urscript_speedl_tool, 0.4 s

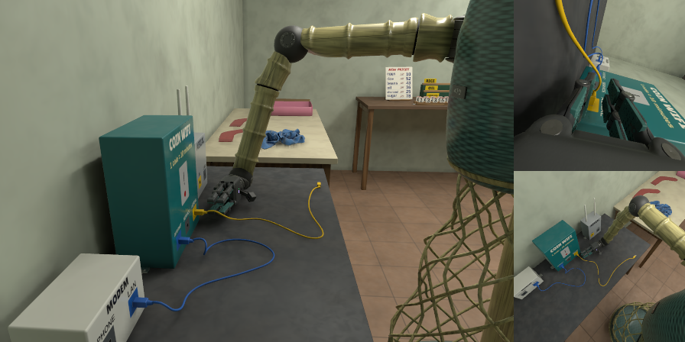R -117 446 984, -25 1 -97, -2 -100 0, 23. Base. Camera 502, 0 33 95, 100 0 0

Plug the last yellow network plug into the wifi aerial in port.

speedl(in_tool([0.070, 0.038, -0.068, 0.40, -0.28, 0.36]), a=5)
rq_move(163)
set_base([0.000, 0.000, 0.000])
